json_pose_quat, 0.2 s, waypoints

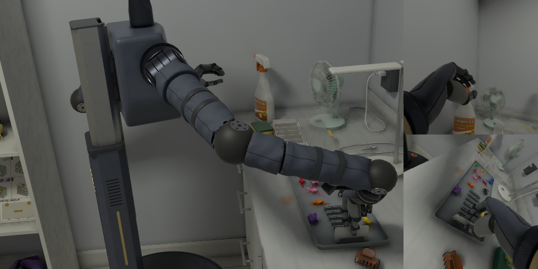R 421 -559 45, 0 0 -100, 25 97 0, 10, tips 15 34 125, 24 59 125, 6 59 125, -10 40 66, -21 39 59. L 354 242 231, 89 -43 -13, -32 -40 -86, 15, tips 15 -32 124, 21 -62 125, 4 -62 125, -13 -62 121, -28 -64 109. Base. Camera -164 -1438 753, 23 89 -39, 96 -28 -8
{"right": {"position": [0.421, -0.559, 0.045], "rotation": [0.001, -0.127, -0.992, -0.001], "gripper": 0.010, "thumb": [0.015, 0.034, 0.125], "index": [0.024, 0.059, 0.125], "middle": [0.006, 0.059, 0.125], "ring": [-0.010, 0.040, 0.066], "little": [-0.021, 0.039, 0.059]}, "left": {"position": [0.354, 0.242, 0.231], "rotation": [0.193, -0.552, 0.512, -0.629], "gripper": 0.015, "thumb": [0.015, -0.032, 0.124], "index": [0.021, -0.062, 0.125], "middle": [0.004, -0.062, 0.125], "ring": [-0.013, -0.062, 0.121], "little": [-0.028, -0.064, 0.109]}, "base": [0.000, 0.000, 0.000]}

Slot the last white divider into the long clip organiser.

{"right": {"gripper": 0.000, "thumb": [0.015, 0.040, 0.125], "index": [0.024, 0.054, 0.125], "middle": [0.006, 0.054, 0.125], "ring": [-0.010, 0.041, 0.066]}}
